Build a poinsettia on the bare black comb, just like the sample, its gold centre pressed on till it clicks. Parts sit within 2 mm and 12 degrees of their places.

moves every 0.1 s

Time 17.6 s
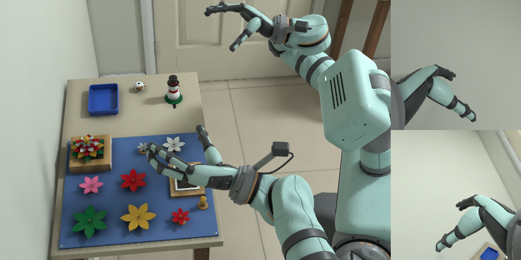C547 R512665480414513451450461577081t513490603i518589604m503590605e560718539 L490657393441485579577518561081t513510603i518411604m503411605e555672303

R501499500 L501499500
R500503500e508499506 L500503500
R499511500e520494515 L498511500e495513501
R498519501500500499500e515501514 L498519501500500499500e491525500
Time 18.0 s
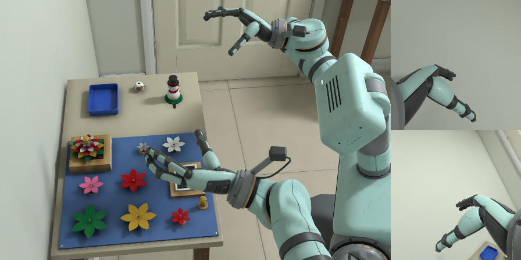C547 R511670480414514451450461577081t513490603i518589604m503590605e565717542 L490661393441486580577518561081t513510603i518411604m503411605e554674303

R498521501e475530495 L499521501e489532499
R495521502500500499500e462541488 L501516499e490531498
R493517501499500498500e479527494 L503507498500500501500e495521498
Re494509498 L508497498500500502500e500507499
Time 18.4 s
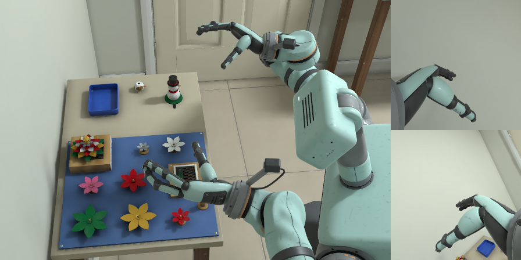C547 R507679481414516451449463577081t513490603i518589604m503590605e556728541 L489668393441486580578518561081t513510603i518411604m503411605e550687302

R505497499500500501500 Le502499500
hold
hold
hold
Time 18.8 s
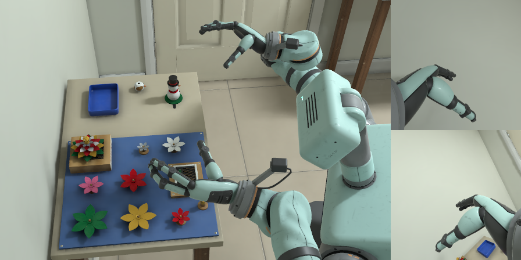C547 R509678481414515451449462577081t513490603i518589604m503590605e556728540 L491667393441486580577518561081t513510603i518411604m503411605e550687302

hold
Ri499500500m500489500
Ri497500500m500467492
Ri496500500m501453473
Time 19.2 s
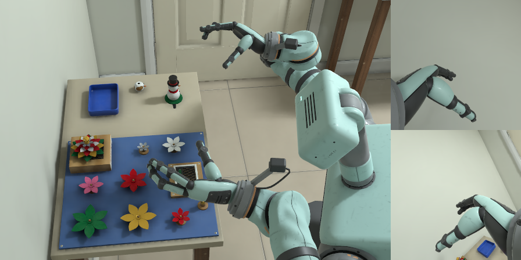C547 R509678481414515451449462577075t513490603i516589604m503566601e555728540 L491667393441486580577518561081t513510603i518411604m503411605e550687302

Ri496500500m502461461
Rm502481467
hold
Rm500499494
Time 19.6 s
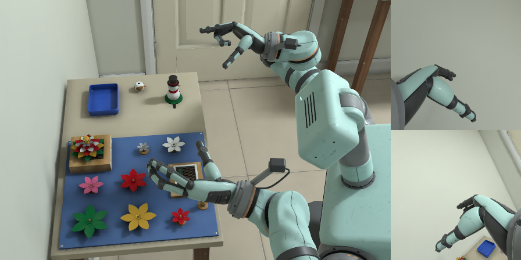C547 R508678481414515451449462577061t513490603i513588604m505537564e555728540 L490667393441486580577518561081t513510603i518411604m503411605e550687302

hold
R500499499t500504501i500495501 L501499497
R497501497501499499500 L501499493
R492503493503497497500t500505501i500495500 L501498486
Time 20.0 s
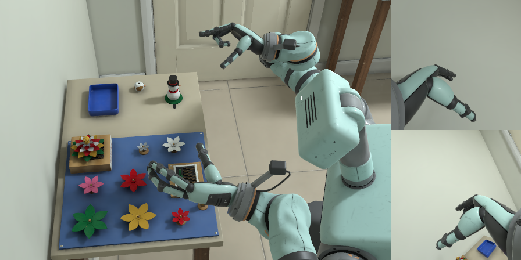C547 R507679480415517450447462576053t513493604i513580606m505536563e555729540 L491667391441486579577518561081t513510603i518411604m503411605e549689301

R484506488504496496500t500506500i500499499 L501498478
R476509483505494495500t500505500i500501499 L500499473e445566490
R468513478507491493500i500503498 L498500468
R464516476509490491500i500503498 L498500462
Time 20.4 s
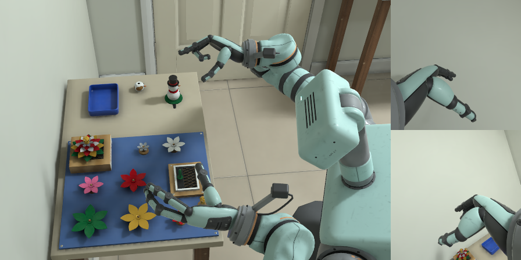C547 R495685472423530443436461566046t513499604i513577607m505536563e548732535 L490667378442486580578518560081t513510603i518411604m503410605e529715297

R463518475509490491500i500503498 L500499459
R464518474509490491500t500502501i500506499 L501498458
R464519475509490491500t500510501i500499500m500500498 L501498459
R463520476509489491500t500499500i500504498m500500499 L500499462
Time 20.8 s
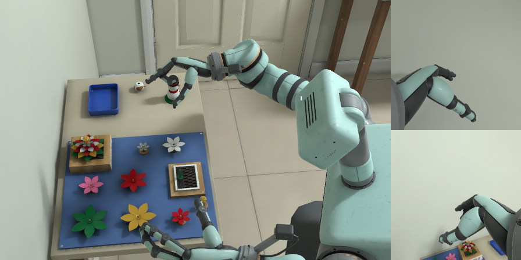C547 R478694460439549438421463549041t513503605i513577607m505537562e539735526 L490667360442486580578518560081t513510603i518411604m503410605e525737298

R462522476509489491500t500497499i500502498 L499499467
R463523476509490491500i500504498m500500501 L500498474
R465524476509490491500i500504498e482505474 L501498482
R465525477508490492500t500499500i500504498 L502498489
